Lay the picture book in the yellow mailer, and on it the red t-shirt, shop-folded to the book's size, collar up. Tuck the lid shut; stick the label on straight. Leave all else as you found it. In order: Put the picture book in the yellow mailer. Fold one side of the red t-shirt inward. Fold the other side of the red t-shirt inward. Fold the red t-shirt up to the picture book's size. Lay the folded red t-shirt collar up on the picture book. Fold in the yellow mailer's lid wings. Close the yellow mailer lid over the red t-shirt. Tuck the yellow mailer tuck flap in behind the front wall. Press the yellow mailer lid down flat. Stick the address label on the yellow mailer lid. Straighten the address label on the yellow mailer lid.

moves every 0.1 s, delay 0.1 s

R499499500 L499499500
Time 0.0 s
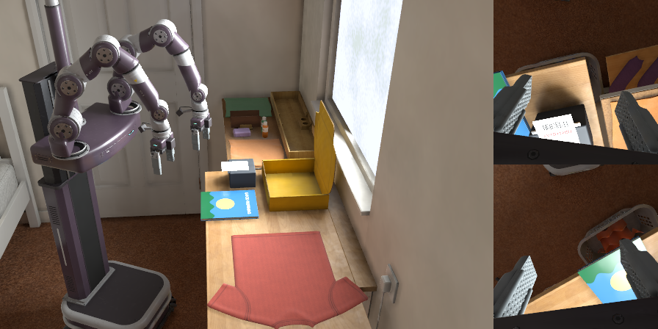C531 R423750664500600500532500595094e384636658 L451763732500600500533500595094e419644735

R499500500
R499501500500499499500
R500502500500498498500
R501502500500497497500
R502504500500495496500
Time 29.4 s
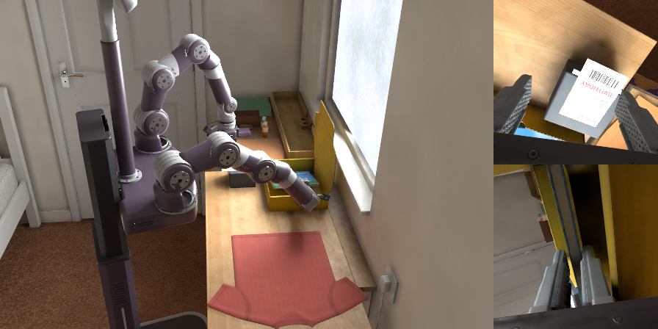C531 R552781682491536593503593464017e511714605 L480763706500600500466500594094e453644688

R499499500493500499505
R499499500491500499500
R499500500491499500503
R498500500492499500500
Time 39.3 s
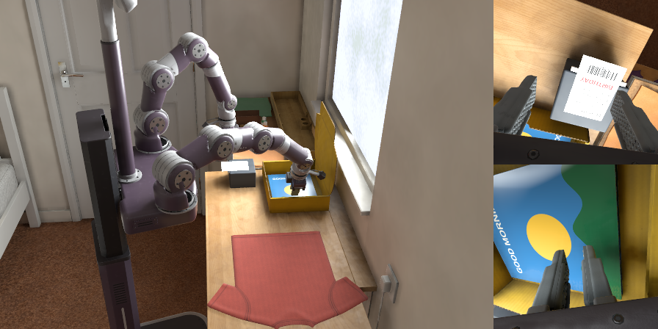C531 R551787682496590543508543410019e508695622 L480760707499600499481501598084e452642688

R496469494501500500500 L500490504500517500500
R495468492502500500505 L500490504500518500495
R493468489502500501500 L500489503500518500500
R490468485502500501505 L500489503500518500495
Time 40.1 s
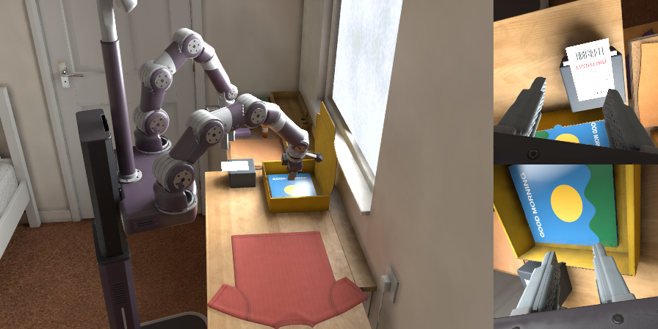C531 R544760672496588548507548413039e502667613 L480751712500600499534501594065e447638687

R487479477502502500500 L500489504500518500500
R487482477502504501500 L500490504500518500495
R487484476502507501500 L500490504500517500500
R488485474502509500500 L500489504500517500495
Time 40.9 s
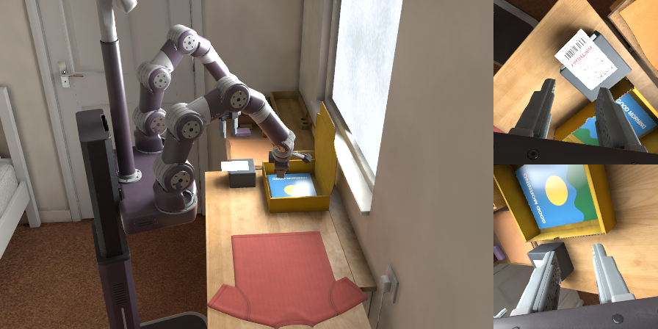C531 R534745651505584554493555416039e488647596 L481742716500600500578500562046e444635686

R489493473502508500500 L500491504500514500500
R491495477502507500500 L500492503500512500500
R493496481501505500500 L500494502500510500500
R494497485500504500500 L499495501500508500497
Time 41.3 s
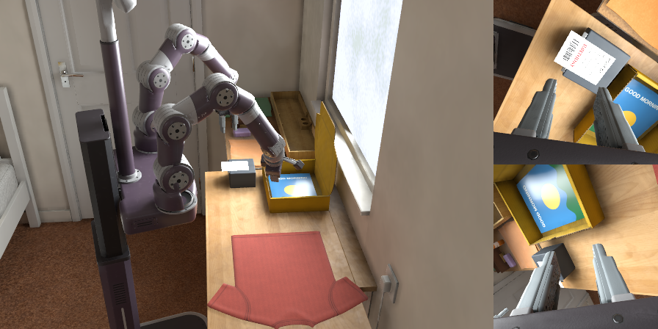C531 R529742639513582556483558420039e481642589 L481739718500600500591500542043e443634686

R496499489500503500500 L499497501500505499500
R497499493
L499498500500501500500
hold
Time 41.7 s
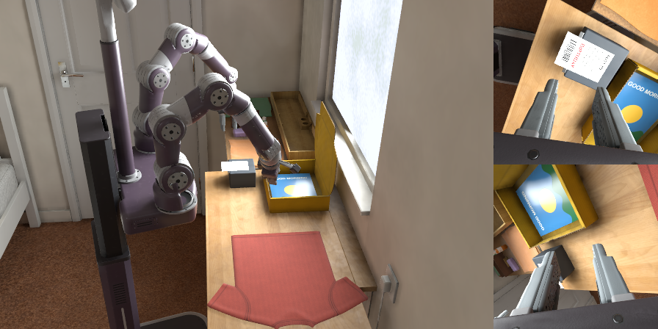C531 R528741634515582556480558421039e478641586 L481738719500600499594500535040e442633686

hold
hold
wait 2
L498499498
hold
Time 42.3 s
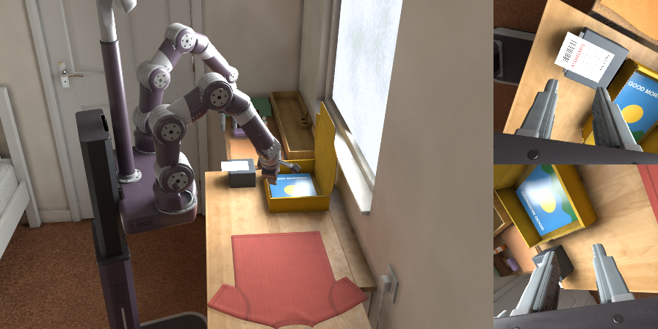C531 R528741634515582556480558421039e478641586 L481737719500600499594500534040e442633686

hold
hold
R500499499501501500500
R503499500501502499500
R508497500500503496500 L499498499
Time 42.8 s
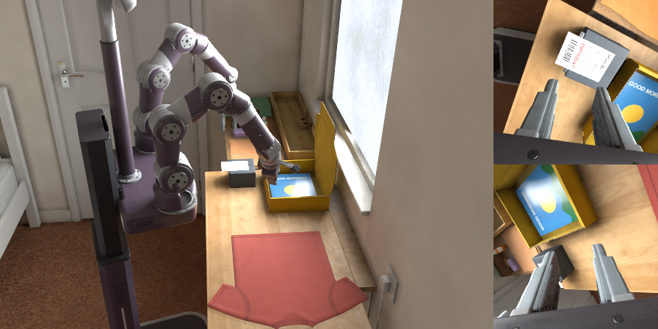C531 R528741634515581556479558421039e478641586 L481737718500600499594500534040e442633686

R515496499499505493500e498499502
R520495496498508491500e501496503 L499499499e501500501
R523496492496510490500e501495503 Le499502500
R523498486493512490500e499496503
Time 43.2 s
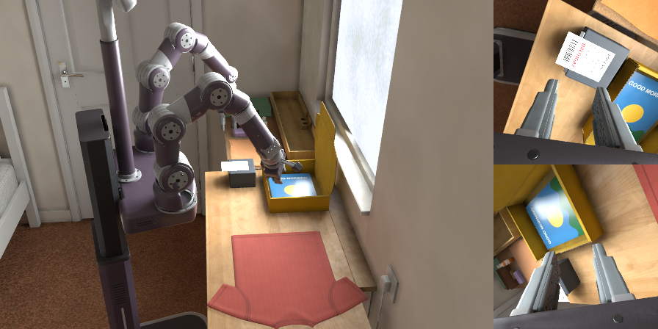C531 R534740634526580554478559422039e478640586 L481737718500600499594500534040e442633686

R519500480490513492500e499495504 Le500500500
R513502474487514495500
R504506469485515499500
R496506467485517504500
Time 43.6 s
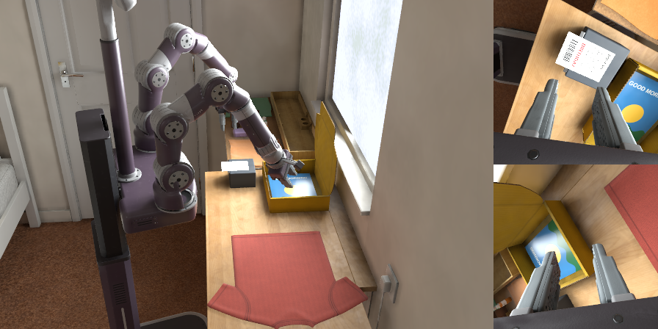C531 R542740626544583535469551419039e478638588 L481737718500600499594500534040e442633686

R489503469487521510500e503490506 Le500501500
R483500474490525515500e499493505 Le500502500
R472496481494530521500
R469491494498530521500e496494502
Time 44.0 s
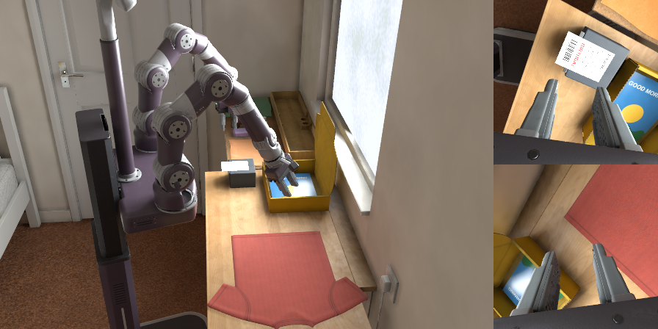C531 R539742613539592507440530426039e477635589 L481737718500600499594500534040e442633686

R470488503501527520500e498501502 Le501498501
R471486510503522518500e498496501 Le502498502
R475487512504516515500
R482491510503511511500
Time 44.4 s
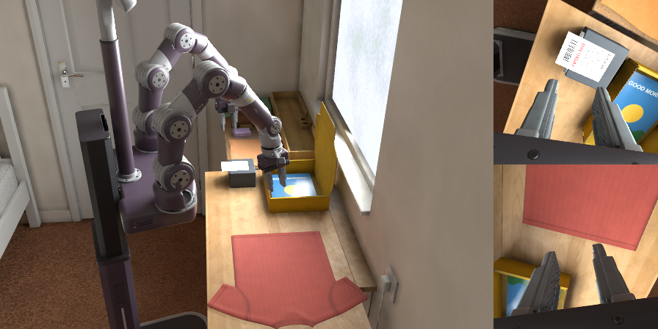C531 R526737613511599497410509456039e475633590 L481737718500600500594500534040e442633686

R490495505502506507500
R496498501
hold
hold
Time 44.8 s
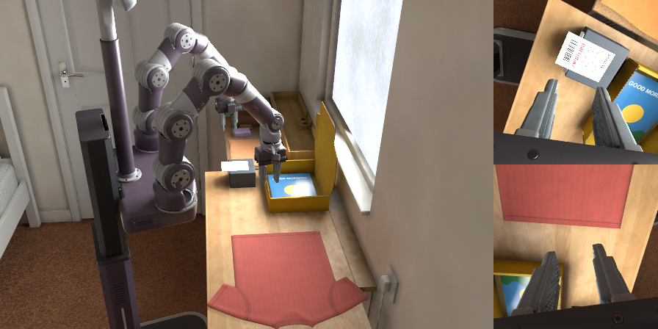C531 R521735616500600500406500466039e476632591 L481737718500600499594500534040e442633686

B499498499
B497492496
B494482491
L499498496501500500500 B491472485
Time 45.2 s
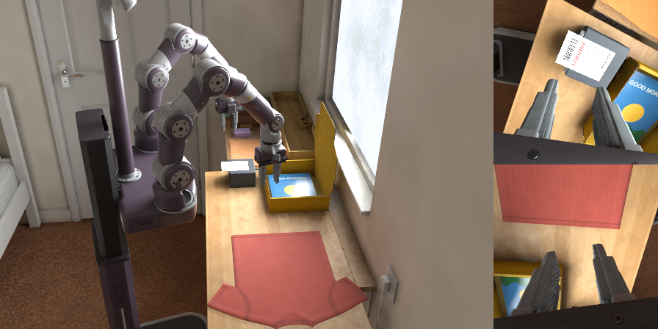C531 R521735615500600500406500467039e475632589 L481737717500600499594500534040e442633684

L500497494 B487462480
B483453476
B481447472
B479443470
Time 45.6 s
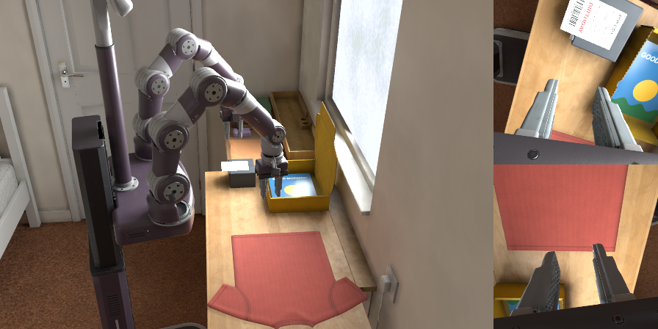C531 R521735591500600500404500472039e474632568 L488737696500600500596500528040e446633665

B478441469
B478439468
B478439468
B480444470
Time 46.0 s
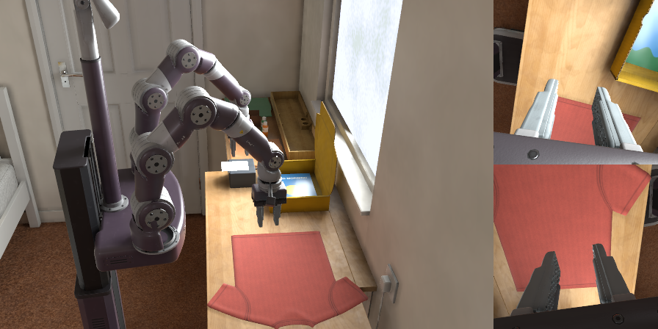C531 R518735554500600500402500481039e469632535 L494737661500600500598500519040e451633634

B482448473
B484455476
B487464481
B490472485
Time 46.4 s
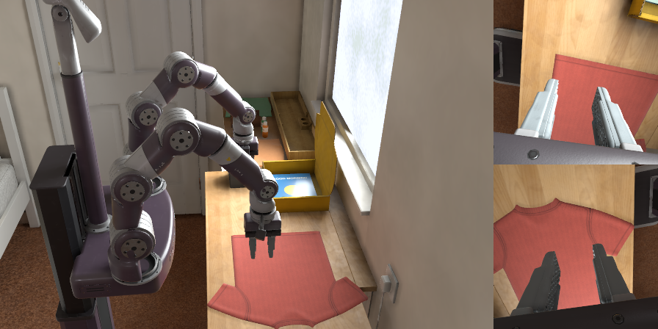C531 R512735520500600501401500490039e462632507 L498737628500600500599500510040e452633607

B494482491
hold
R500499503
hold
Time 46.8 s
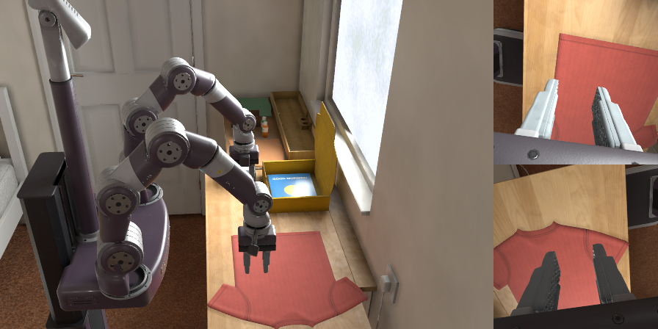C531 R509735508500600501400500493039e459632496 L498737617500600500600500507040e452633597

hold
hold
hold
hold
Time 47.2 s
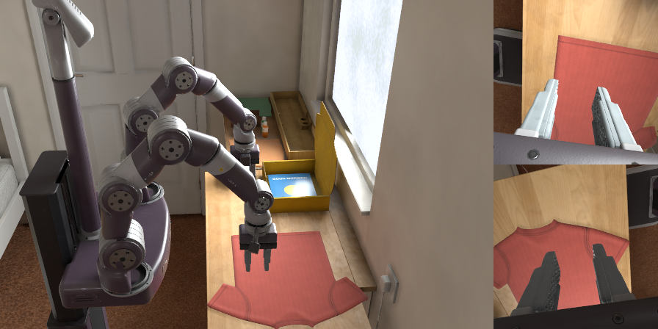C531 R510735509500600500400500493039e459632497 L499737619500600500600500507040e452633597

hold
hold
R499501500 L499501500
R499507499e500508500 L499507499e500508500
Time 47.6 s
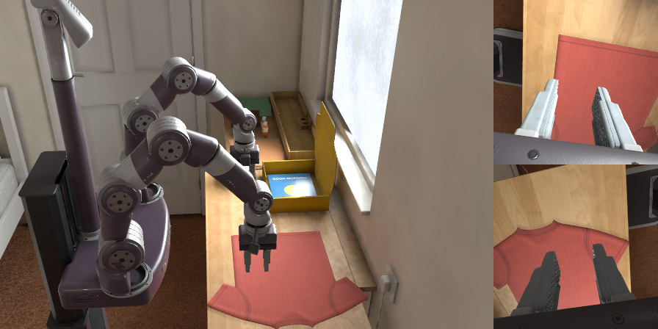C531 R510735509500600500400500493039e459632497 L499737618500600500600500508040e452633597

R498515499e499517500 L498515499e500517500
R499522499e500522500 L499522499e500522500
R499525500e503523501 L499525500e502523501
R499524500e502522501 L499524500e502522501
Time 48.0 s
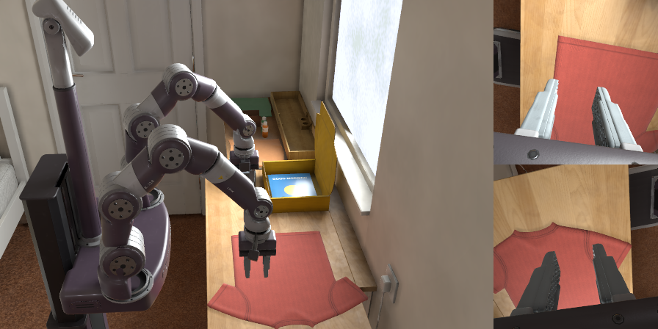C531 R510741509500600500400500493039e459638497 L499744618500600500600500508040e452639598

R499521500e501521500 L499521500e501521500
R499519499e500520500 L499519499e500520500
R499517499e499519500 L498516499e499519499
R499511499e496517499 L498511499e496516498
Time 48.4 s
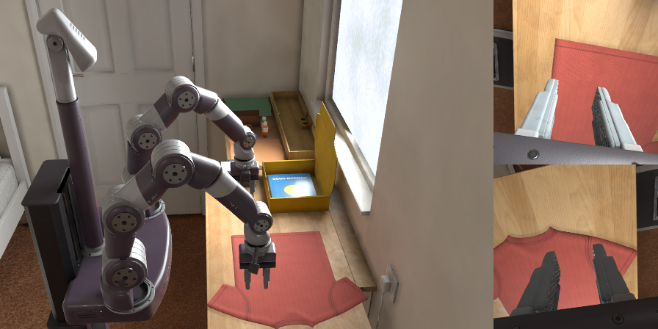C531 R510752509500600500400500493039e460648497 L499754618500600500600500508040e453649598

hold
hold
hold
hold
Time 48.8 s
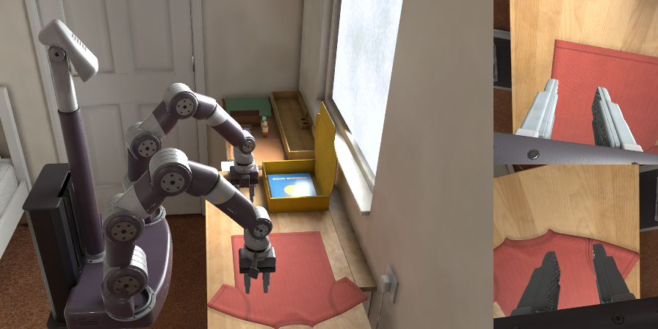C531 R510754509500600500400500493039e459652496 L498757618500600500600500508040e452653597

hold
R498501501 L499501500
R496503503500501500500 L499503500
R493507505500503500500 L498506499
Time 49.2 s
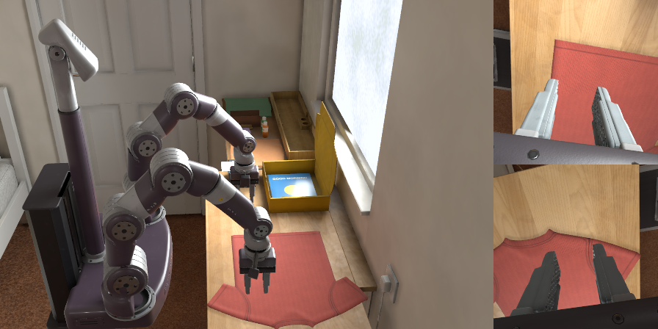C531 R509755509500600500400500493039e459652497 L498757618500600500600500507040e452653597

R490510508500504500500 L498509499
R487513512500506500500 L497512500
R485516514500507500500 L496515500500500500497
R484518516500507500500 L496517500
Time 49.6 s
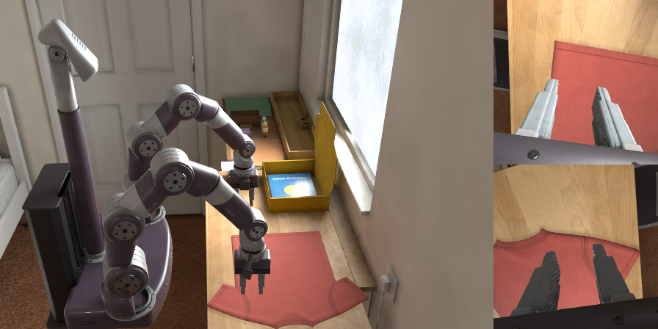C531 R506760513499600500400499499039e459653499 L498762618500600500600500507040e454655598

R482519517501507500497 L496518500
R483519517501508500500 L496518499
R483519516501508500500 L497517499
R482519516500508500500 L496518499
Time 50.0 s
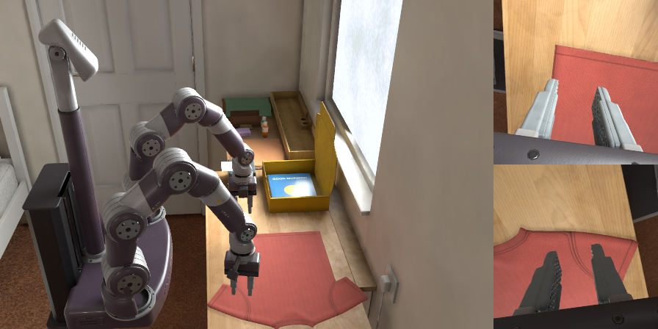C531 R499768521500600500401500511036e460656504 L497770618500600500600500508037e458658600

R482519516500508500500 L496518500
R483519517501507500500 L496517500
R483519517501507500500 L497517500500500499497
R483519516501508500500 L497518500
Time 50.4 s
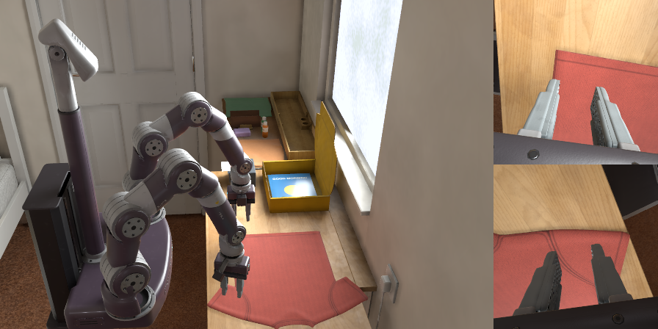C531 R491777528500600499402500522036e462660510 L495778618500600500600500507037e461663602

R483519516501508500500 L496518499501499500500
R483519516501507500500 L497516499
R485517515501507500500 L496516499
R487514512501506500500 L496513500
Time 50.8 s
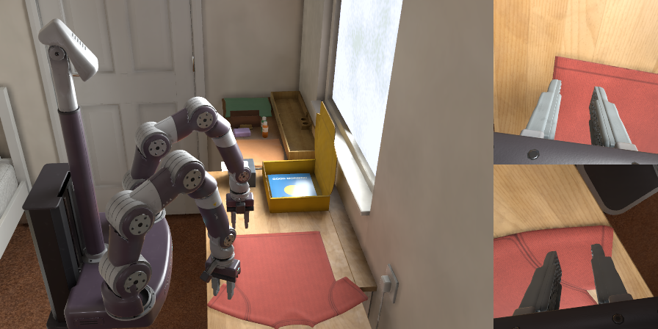C531 R484786536500600500406500533036e462665518 L495786619500600500600500508034e465668604

R490511510500505500500 L498510500
R493507507 L499506499
R495504503501501500500 L498503499
hold
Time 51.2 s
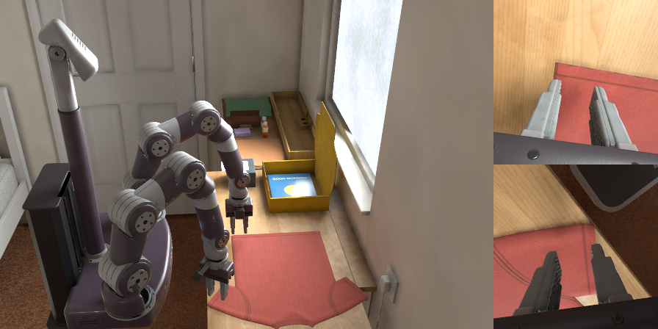C531 R480792541500600499408500540036e462669524 L494792619500600500600500508034e468671606

hold
L500499499
hold
hold
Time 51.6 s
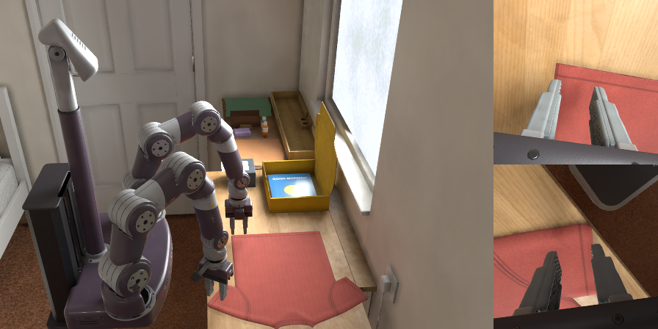C531 R479792541500600500409500541036e462670524 L494792619500600500600500508034e468671606

hold
R499501499500501500500 L498501499
R499504499 L497503499
R500506499500502500500 L497505499
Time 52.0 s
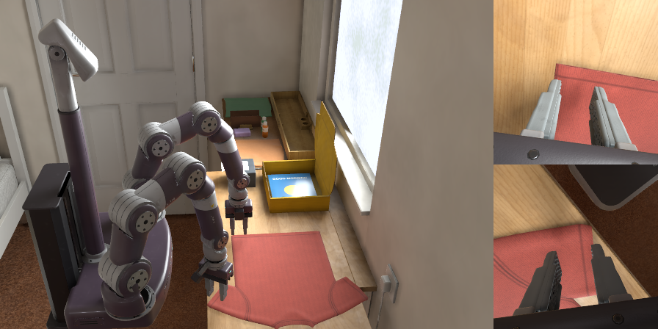C531 R479793541500600500409500541036e462670524 L493793619500600500600500508034e468672606

R501507499500503500500 L497507499
R500508499500503499500 L496508499
R500508498500502499500 L495508499
R500506498500502500500 L496506499
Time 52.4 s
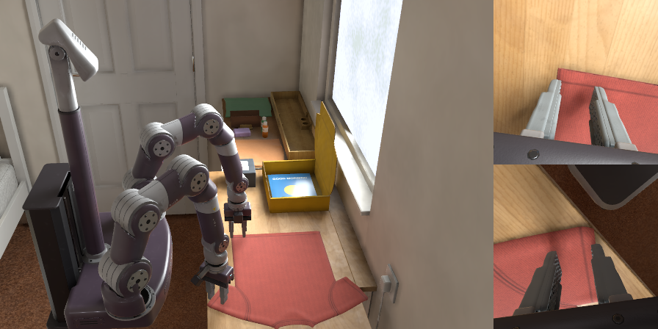C531 R480796541500600500411500545036e464673525 L492796619500600500600500508034e469674607

R500504499 L497504499
hold
L499500499
hold
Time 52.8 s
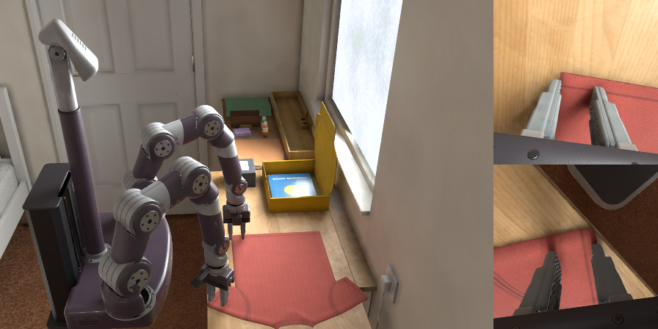C531 R480798541500600500411500546036e465674526 L491798619500600500600500508034e470676608

hold
hold
hold
L500499499
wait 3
R499500499
R499501499 L500500499
R499502499 L500501499
R499502499 L499502499
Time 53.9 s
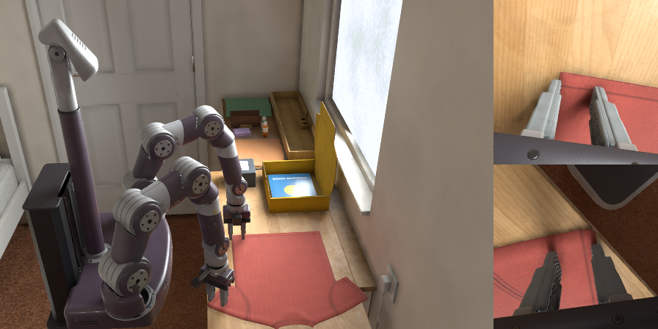C531 R480798541500600500411500546036e465675526 L492798619500600500600500508034e470676608

R499501499
R499501499 L499501499
R499502499500500500497 L499501499
R499502499500500500509 L499502499500500500497
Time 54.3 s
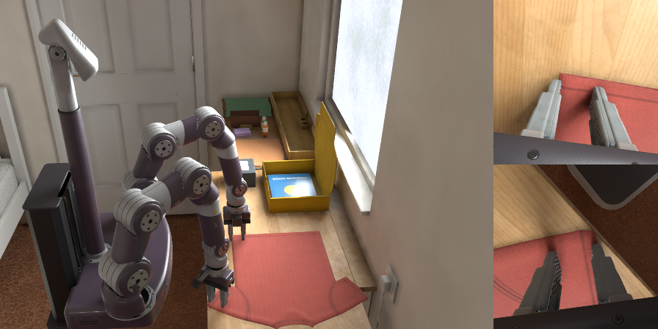C531 R480799541500600500411500546036e465675527 L492799619500600500600500508034e470677608

R499502499 L499502499500500500508
L499502499
hold
hold
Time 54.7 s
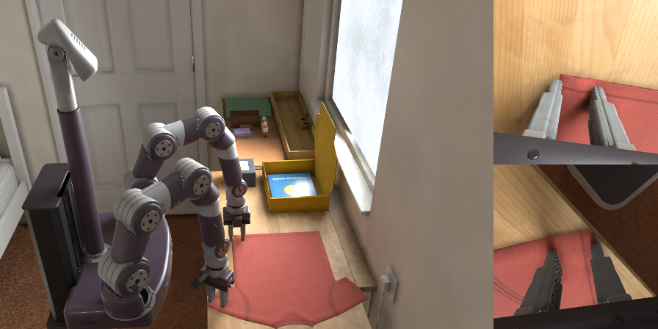C531 R480800541500600500411500546034e466676527 L492800619500600500600500508032e471677608

R500502498500500500497 L500501499500500500497
R501501498 L501501499
R501501498500500500495 L501502499499500501497
R502502498 L502502499
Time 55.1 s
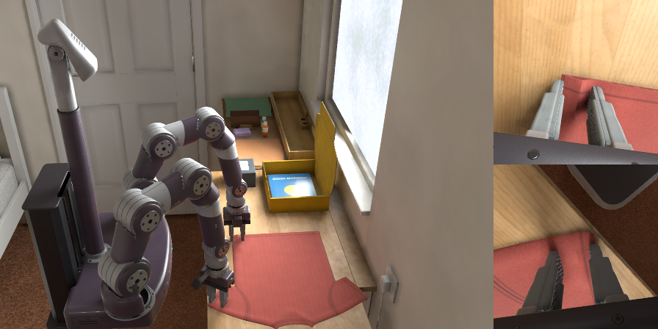C531 R480800541500600500411500546031e466676527 L492800619501600500600499508029e471677608

R502502498500500500496 L502501500500500500496
R502501497 L502501500
R502501497500500499495 L502502499500500500496
R502502498 L502502499
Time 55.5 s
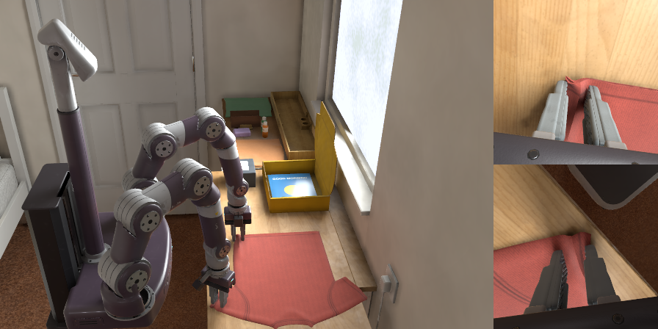C531 R481799540500600500411500546023e466676526 L493800619501600500600499508022e471678608

R502502498500500500496 L502501499500500500496
R503501498
R503501497500501500496 L502502499500500501496
R503502497 L503502500
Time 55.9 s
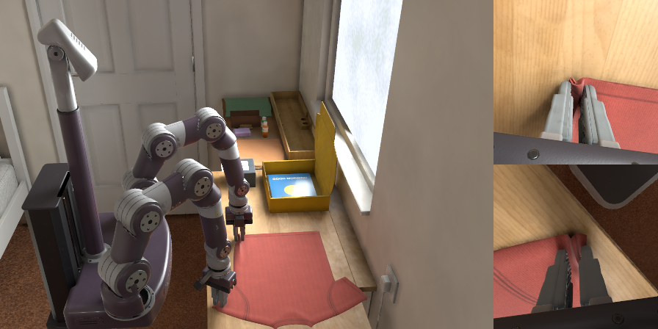C531 R482800540500600500411500546014e467676526 L494800619501600500600499508013e471678608

R502502498500500500495 L502502500500500500495
R502502498500500500495 L502501499
R502502498 L502501499
L501502499
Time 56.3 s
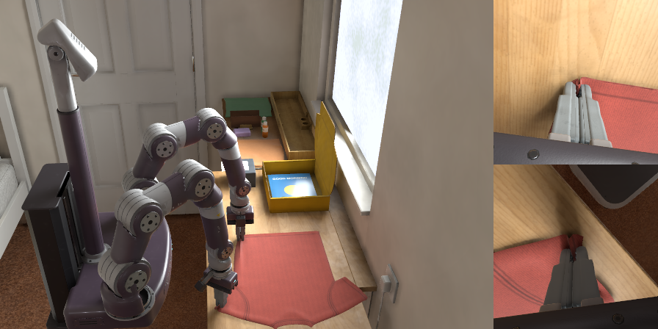C531 R483800539500600500411500546005e468676525 L495800619500600500600500508004e472678608

R501501499
R501501499500500500490
R500502499
hold
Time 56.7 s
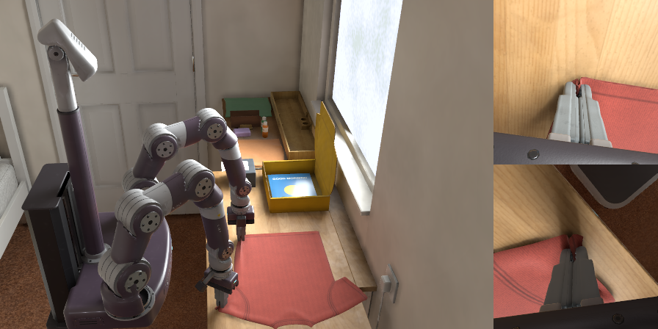C531 R483800539500600500411500546004e468676525 L495800619500600500600500508004e472678608

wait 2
R500500499 L500501499
R501499499500499500500 L500500499
R502495500 L500499499
R502491500500499499500 L500498499
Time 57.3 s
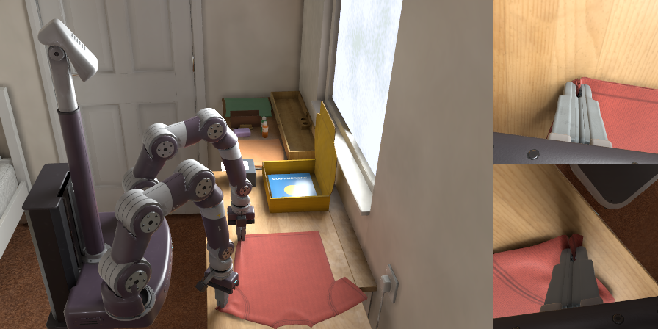C531 R484799539500600500411500546004e468676525 L496800619500600500600500508004e472678608

R502488500500498499500 L500496499
R503485499500498500500 L500494499500500501500
R505483499500497500500 L501493500
R508482500500496500500 L502493500
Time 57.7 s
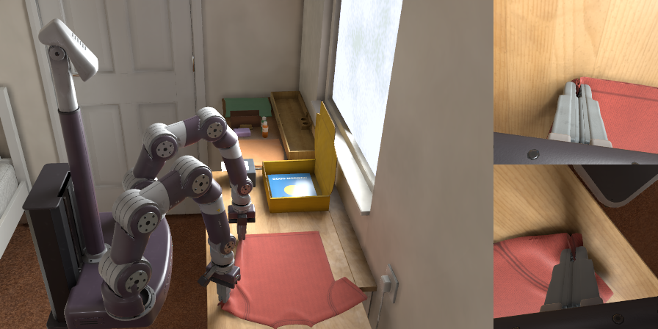C531 R486793539501600500410500543004e466672523 L496798619499600500600501508004e472677607

R511481501500495500500 L503493499500500501500
R513481500499493500500 L503493499500500502500
R515482500499491500500 L503493499500500502500
R516483501500491500500 L505493500500500502500
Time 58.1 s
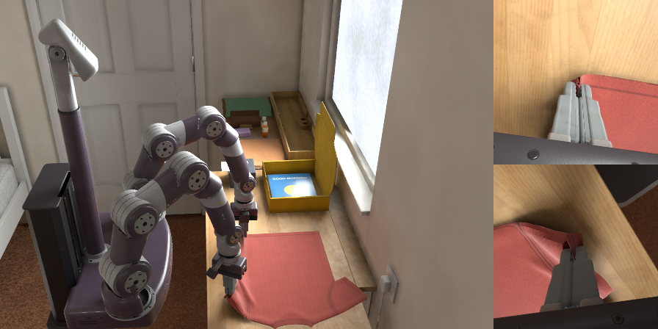C531 R491785539501600500406501535004e465667519 L498795619497600500600503508004e472676607

R517484501500490500500 L505493500500500503500
R518485501500489500500 L504494499500500503500
R518487501500489500500 L506495500500500503500
R520488501500489500500 L506495500500500503500
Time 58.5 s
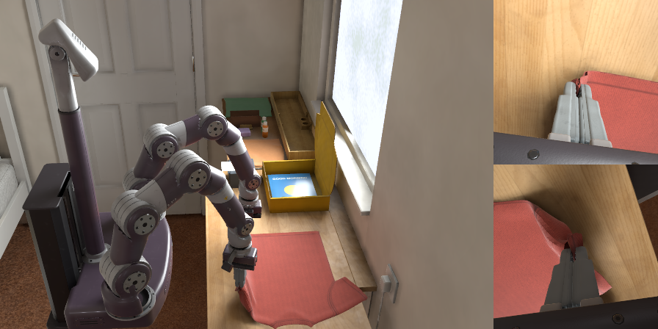C531 R499778540500600500402500519004e466664517 L500793619493600500599507508004e473675606

R521490501500488500500 L505496499500500503500
R521492501500488499500 L506496499500500503500
R522494501500488499500 L506497499499500503500
R522497501500488499500 L506498500499500503500
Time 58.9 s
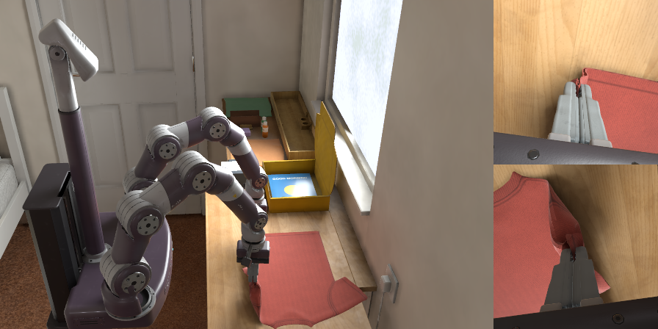C531 R509774541500600500400500501004e469665516 L503791619488599499599512508004e475676605

R522500501500488499500 L506499500500500503500
R522503501500487500500 L506500500500500503500
R522505501501487500500 L507500500500500502500
R522507501501488499500 L506500499500500503500
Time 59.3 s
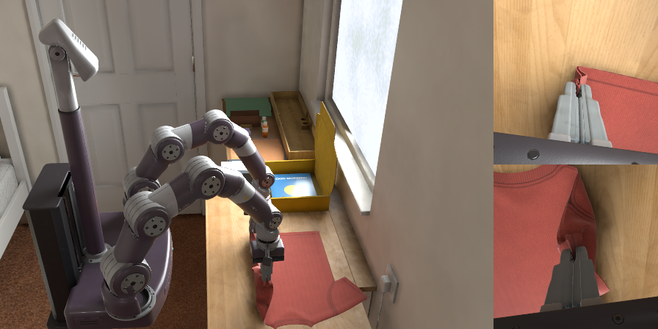C531 R519775542499600500402499482004e474669517 L506791620483599498598517508004e477678606

R521509500500488499500 L505502499500500503500
R520511500500488499500 L506502500500500502500
R518513501500489499500 L505502500500500503500
R518514501501489499500 L504503499500500503500
